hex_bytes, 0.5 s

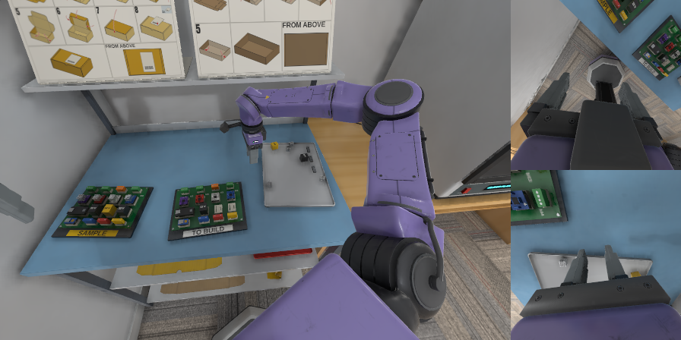R -12 493 515, -1 100 -1, -26 0 97, 34. L -397 261 119, 0 100 0, 82 0 58, 94. Base. Head -35 48. Camera 571, 0 74 67, 100 0 0

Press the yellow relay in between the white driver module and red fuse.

3B9B0D86B53376C74FA42800800800800800800000800800800800800
